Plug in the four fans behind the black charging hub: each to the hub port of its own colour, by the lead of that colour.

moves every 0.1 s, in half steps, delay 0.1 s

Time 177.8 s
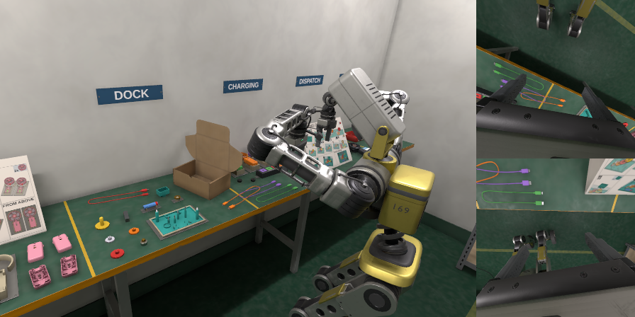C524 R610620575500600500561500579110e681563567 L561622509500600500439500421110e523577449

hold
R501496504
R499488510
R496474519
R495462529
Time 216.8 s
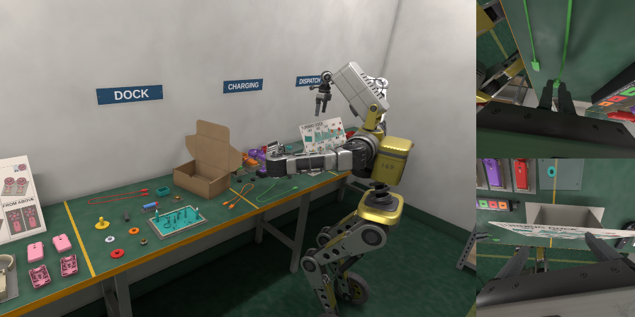C524 R629606666500600500556500583110e698559649 L576671586546585525451500587012e544618499

L459428522486536533500e500432572
L450434526489536534500e507432572
L442442529490536535500
L437450532493536536500
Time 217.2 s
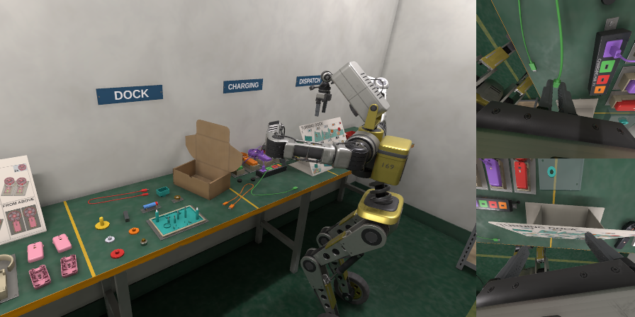C524 R629606666500600500556500583110e698559650 L566656591527596506476501597012e544604514

L432456535494536535500
L429464537497536535500
L426470537500536536500
L424476538504536536500
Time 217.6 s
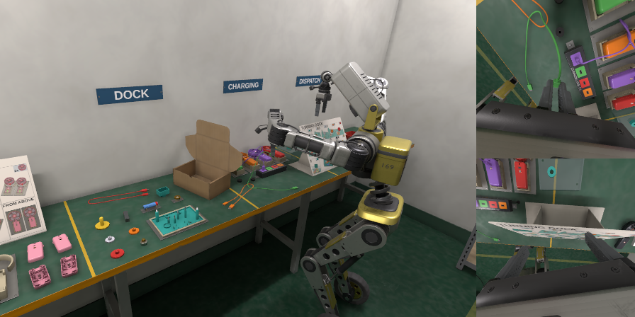C524 R629606666500600500556500583110e698559649 L552647598502600499503501600012e548594526

L423482539507536536500
L421490540510536537500
L421494540510536537500
L420500539513536534500
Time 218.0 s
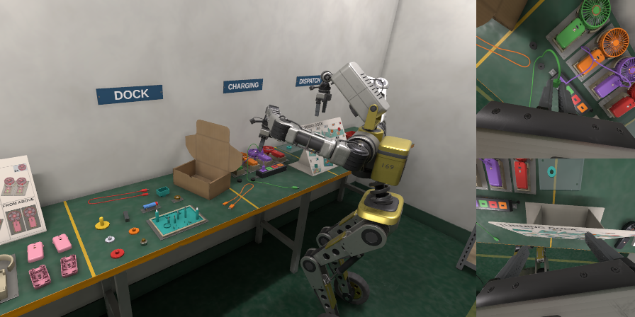C524 R629606666500600500556500583110e698559649 L535643607476597506529501596012e550591531

L421506540515536533500
L421514540518536531500
L423522539520536530500
L427534534523536531500
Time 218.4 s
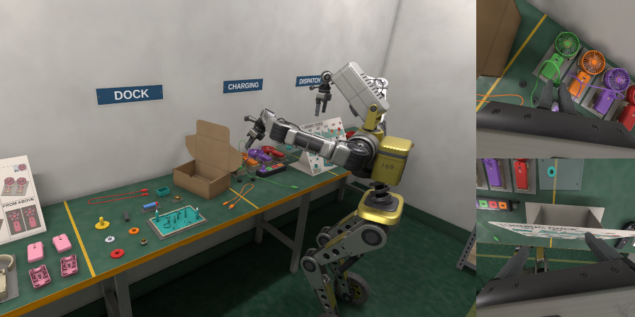C524 R629606666500600500556500583110e698559649 L518645616458587525554501584012e550593530

L434542531526536528500
L446550526525534524500
L458554520522530519500
L476550514516522513500
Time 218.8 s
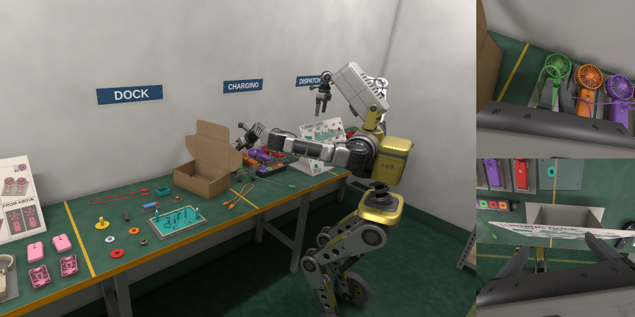C524 R629606666500600500556500583110e698559649 L505654622452572550573501568012e547602525

L487542509513514508500
L494528506508508504500e499518498
L498518504e501508502
L499510503e502500506
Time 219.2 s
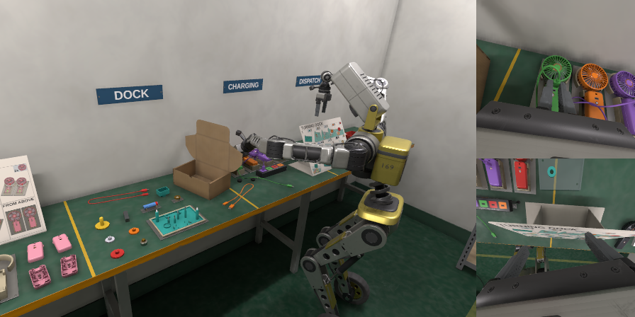C524 R629606666500600500556500583110e698559649 L502661624453565560579501561012e546609523

L501506502e501502504
Le499504503
L500502500
hold
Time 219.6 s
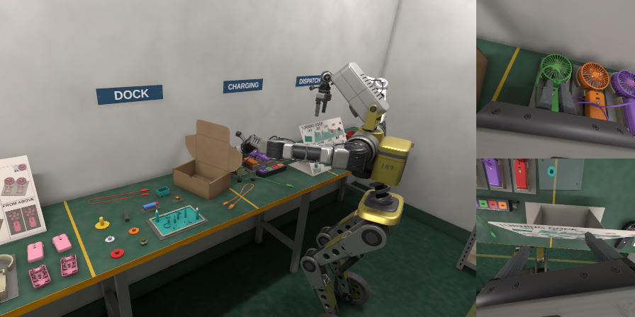C524 R629606666500600500556500583110e698560649 L502662624453565560579501561012e546610523

hold
hold
L500510500501498502500
L501520502
L501524502
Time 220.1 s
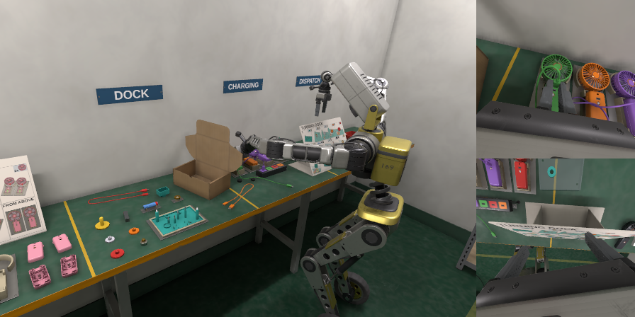C524 R629606666500600500556500583110e698560649 L501663624453564560579501562012e546611523

L498520501
L500518500
L500516500
L500514500
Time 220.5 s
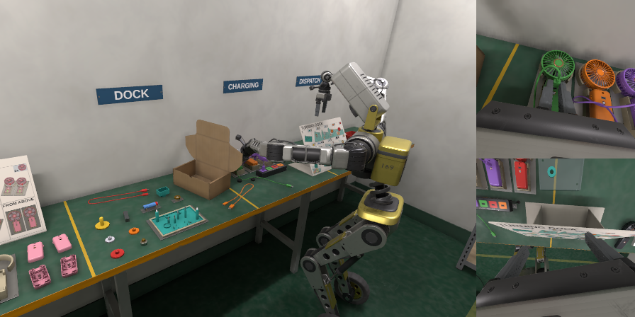C524 R629606666500600500556500583110e698560649 L502668624452564560579501562012e547613524

L500514500
L500520500
L500524500
L499530498499500498500
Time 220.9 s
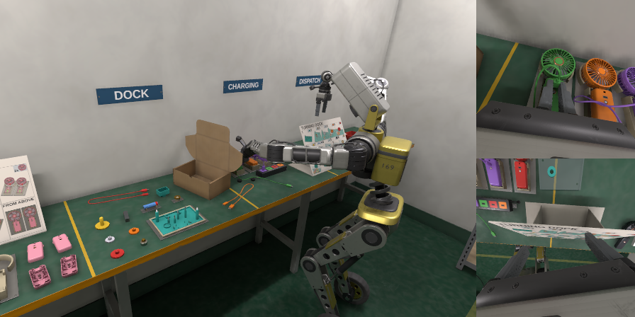C524 R629605665500600500556500583110e698559649 L502669624452563561579501562012e547615524

L499532498
hold
hold
hold
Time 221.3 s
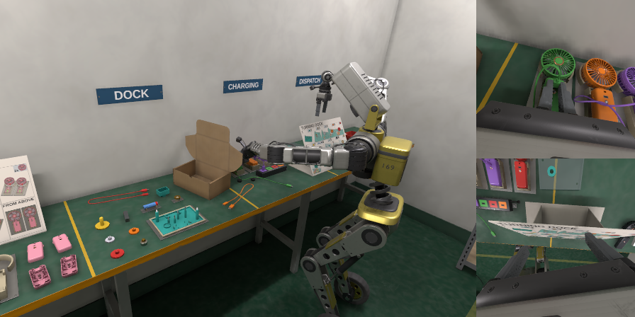C524 R629605665500600500556500583110e698559649 L502670624451562562579501562012e547616524

L500526500
L500524500
L500516500
L500508500
L500504500
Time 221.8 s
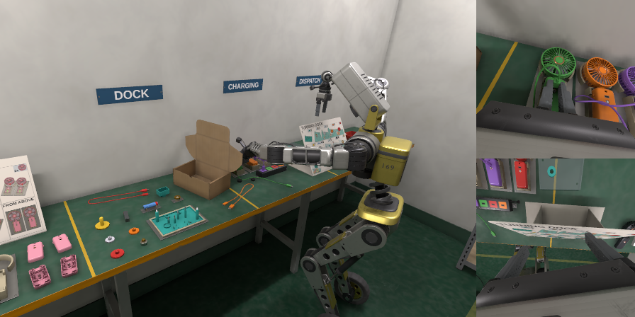C524 R629606665500600500556500583110e698560649 L502670624452562561579500562012e547616524

L500502500499500498513
L500500500
hold
hold
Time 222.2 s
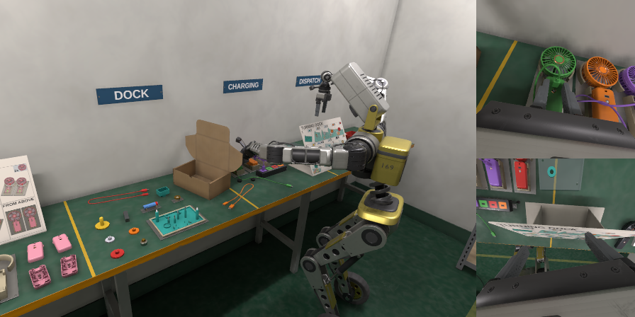C524 R629606666500600500556500583110e698560649 L502671625452563561579500562025e547616524

hold
hold
L502496496500500500507
L508488490497498499500e496484491
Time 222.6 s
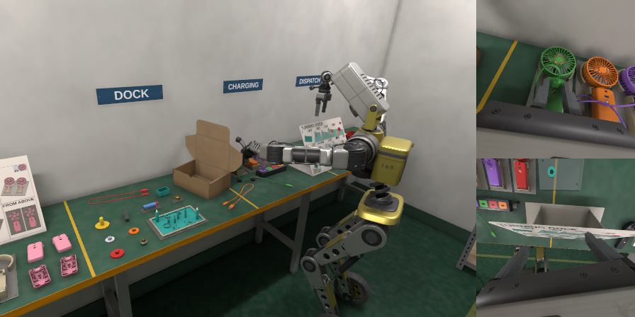C524 R629606666500600500556500583110e698559649 L502670624452564561579500562026e547615524

L515470483492498496500e493466490
L523454480488496489500
L533438474481492482500
L547428469472488475500
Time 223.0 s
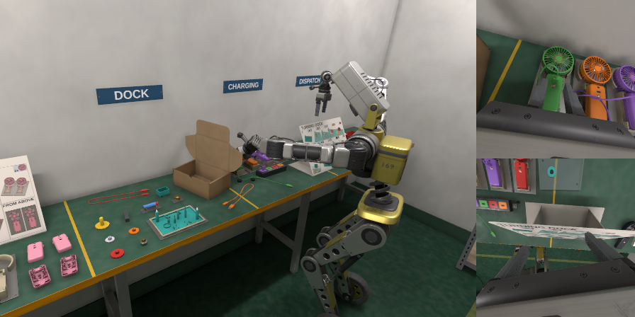C524 R629606666500600500556500583110e698559650 L505663620454570555577500564032e546609522

L563424465466488470500
L580434461462488465500
L590448455463486462500
L597464450463486462500
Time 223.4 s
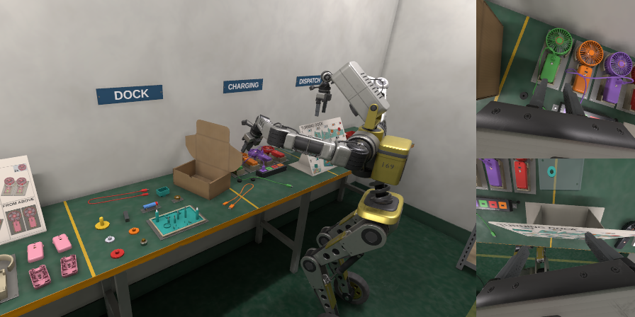C524 R629606666500600500556500583110e699559650 L520648612468590531571500571032e546596523

L603478449465486461500
L604490448465486461500
L605504445466486460500e505494511
L603516446467486457500e503504508
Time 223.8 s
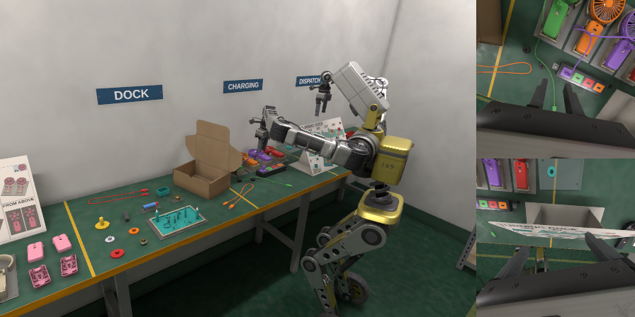C524 R629606666500600500556500583110e698559650 L541644601493600505563501577032e548591526

L600528448469484456500
L597542450469484456500
L589558453471486457500
L577570461471486457500
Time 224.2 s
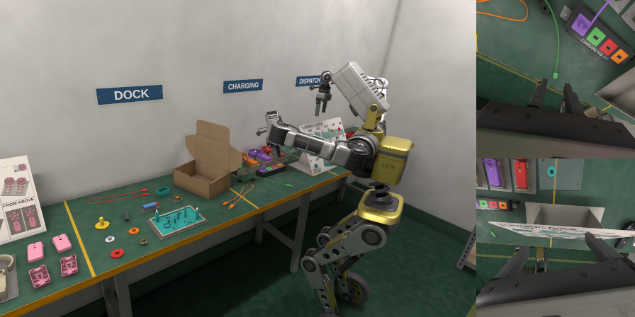C524 R629606666500600500556500583110e698559649 L562651590525595483554500584032e548595527

L561578469475486459500
L547580476480488466500
L534566482485492474500
L524548489491496482500
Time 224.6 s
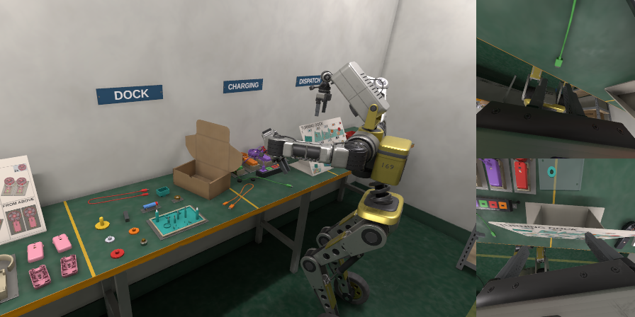C524 R629606666500600500556500583110e698559649 L575667583552580472547501588032e547609528

L516528495496498491500
L508514497
hold
hold
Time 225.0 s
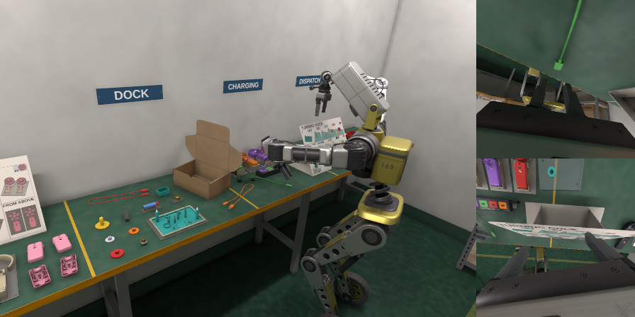C524 R629606666500600500556500583110e698559649 L578672582557576470545501589032e548615528

L500500500
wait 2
L500506500
L500514500
L502528499
L502536499501500502500
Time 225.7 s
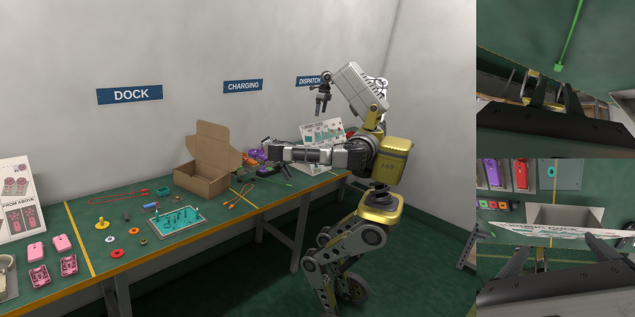C524 R629606666500600500556500583110e698559649 L578674582557576470545501589032e548616528

L501538497
L499534498
L500526500
L500516500
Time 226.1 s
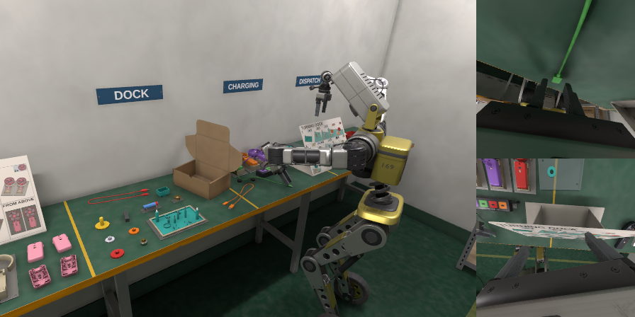C524 R629606666500600500556500583110e698559649 L578681582557577471545501589032e549619529

hold
L500502500
L500500500500500500468
hold
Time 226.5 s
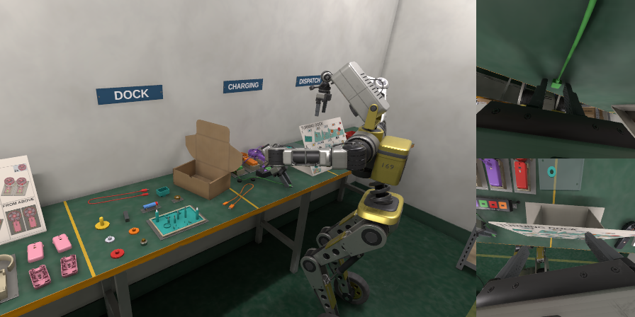C524 R629606666500600500556500583110e698559649 L578683582557577471545501589032e549620529

hold
hold
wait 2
L500494500501500502500
L498484501502502503500
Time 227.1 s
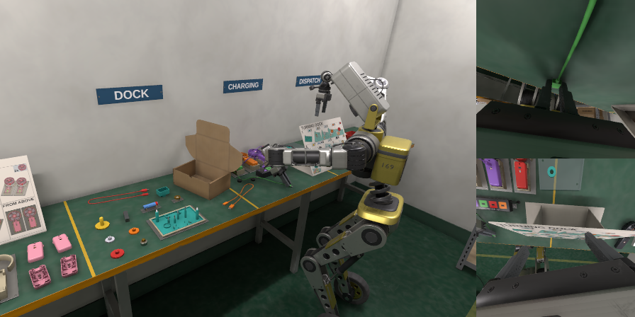C524 R629606666500600500556500583110e698559649 L578683582557577471545501589016e549620529

L498466504507504510500
L498450504510506519500
L496434508516508528500
L493424512520512534500
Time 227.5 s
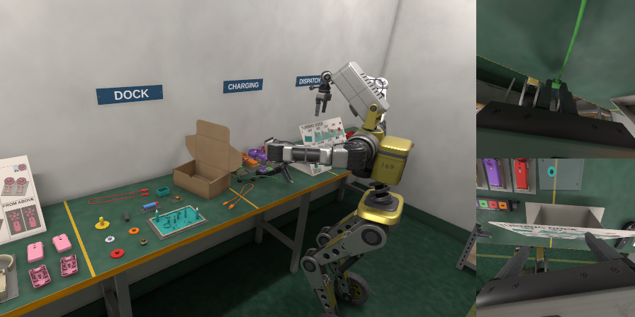C524 R629606666500600500556500583110e698559650 L577675583547584474549500587016e548615527

L489420517523512538500
L485422522524512539500
L479426530526514540500
L475430535528514539500
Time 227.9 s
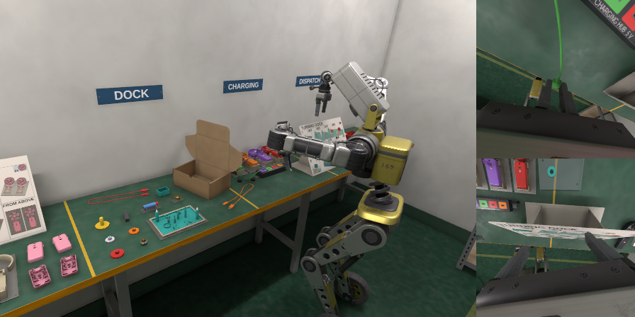C524 R629606666500600500556500583110e698559650 L575658587519597487556500583016e546600524

L471438543528514539500
L467448551530514538500
L462464559531514537500e509466503
L459478561533514536500e507478503
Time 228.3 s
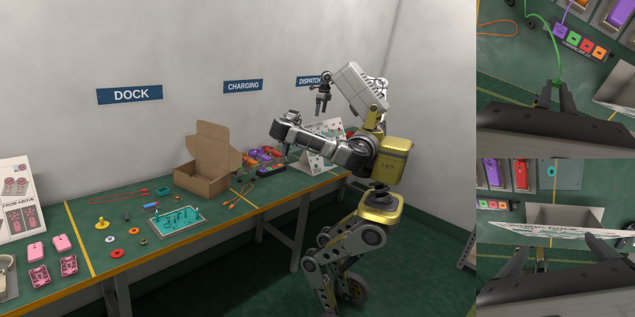C524 R629606666500600500556500583110e698559649 L568646597490599509565500576016e548589524

L457498562533514536500e503494505
L458518559533512536500
L462538554535512535500
L468552545536514533500
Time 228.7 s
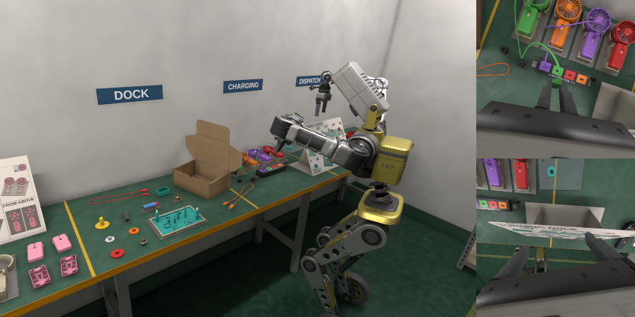C524 R629606666500600500556500583110e698559650 L559646610466588534572501570016e549587525

L478560532534514530500
L485562522531510525500
L492556513524508518500
L496544508515506512500
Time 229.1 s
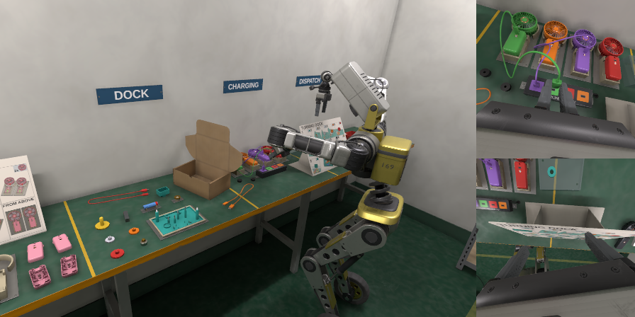C524 R629606666500600500556500583110e698559650 L555659616454569556578500563016e547597525

L499528506
L498516504502500503500e501508504
L499510503501500502500e502502506
hold
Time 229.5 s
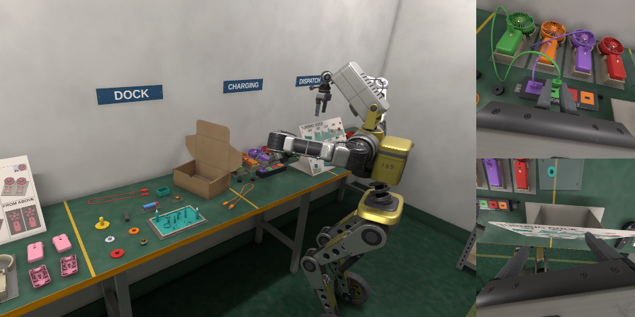C524 R629606666500600500556500583110e698559650 L554664617452564561579501561016e547603526

L498502501
hold
hold
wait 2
L502512499
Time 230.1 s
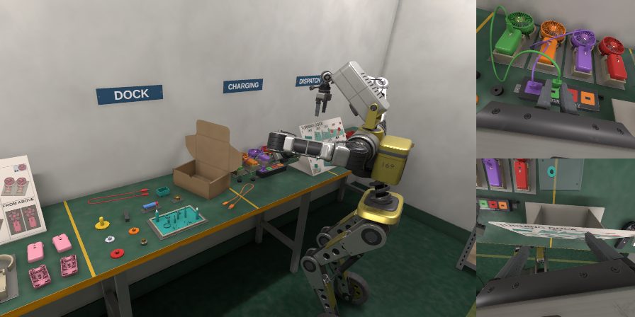C524 R629606666500600500556500583110e699559650 L554665618452564561579500561016e547603526

L502524499
L500526500
L500524500
L500520500
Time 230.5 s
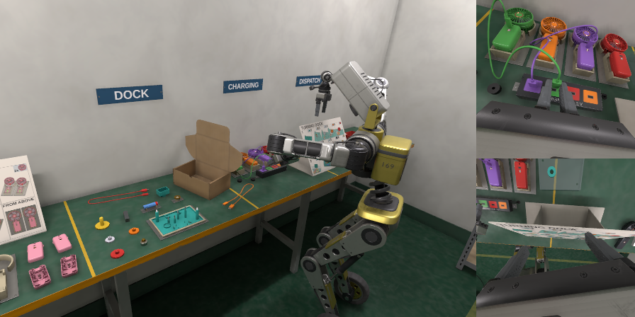C524 R629606666500600500556500583110e699559650 L554669618452564561579500561016e547606527

L499518498
L499516498
L500514500
L500518500
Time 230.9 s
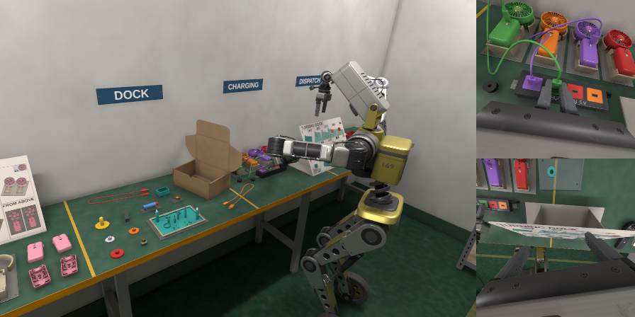C524 R629606666500600500556500583110e699559650 L554672618452563561579500561016e547609527

L500524500e503506508
L499526498
L499526498
L499524498
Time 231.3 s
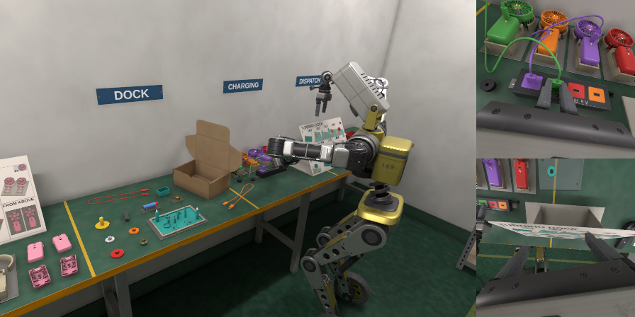C524 R629606666500600500556500583110e698559649 L554674618452562562579500561016e547610527

hold
hold
L499516498
L499508498
L500504500
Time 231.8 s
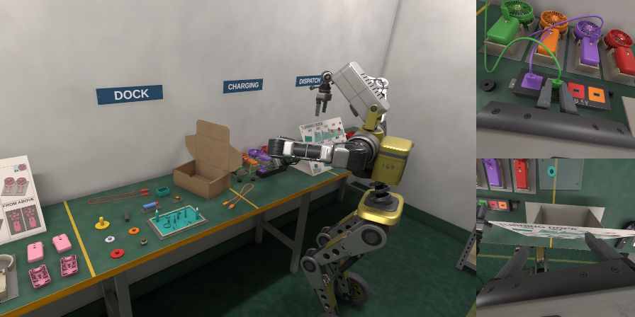C524 R629606666500600500556500583110e698559649 L554674618452562562579500561016e547610527

L500502500499500498513
hold
hold
hold
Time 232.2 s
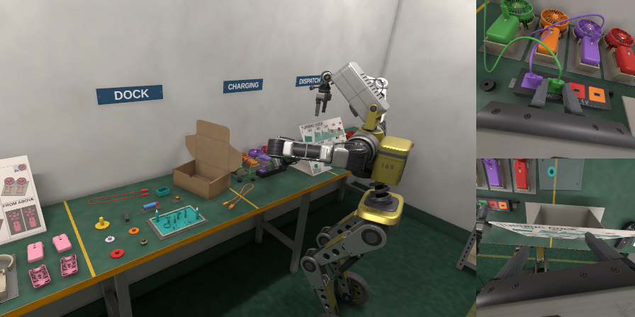C524 R629606666500600500556500583110e698559649 L554674618452563561579500561029e547610527

L500498500
hold
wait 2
L504496495500500500508
L508488490499500498500
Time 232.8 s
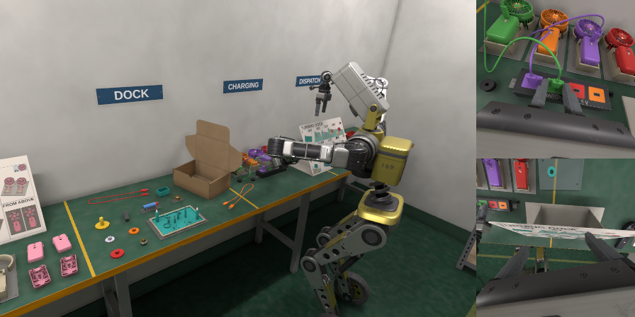C524 R629606666500600500556500583110e698559649 L554674618453563561579500561029e547610527

L515472483496504498500
L520454475492508496500
L522432468487514492500e493430464
L523414466483518489500e496408454
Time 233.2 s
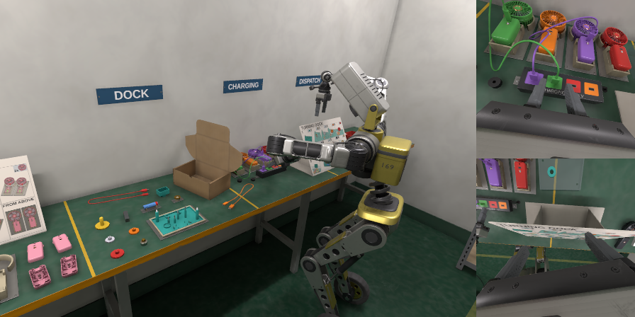C524 R629606666500600500556500583110e698559649 L557668614456566561581500559037e546605524

L522400464480522487500
L515396461477524487500
L506396455475526488500
L502396448473526489500
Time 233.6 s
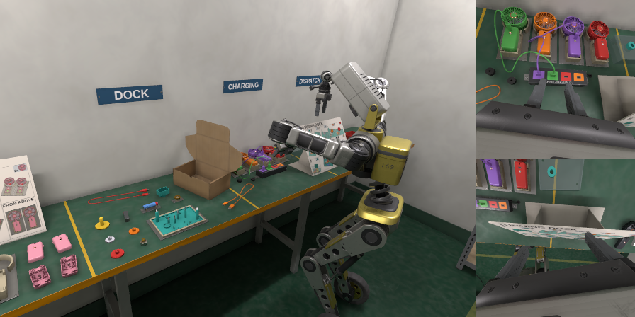C524 R629606666500600500556500583110e698559649 L561648606471577556589500546037e547586513

L496400443473528489500
L489406436473528489500
L479414425472528490500
L472422418471528493500
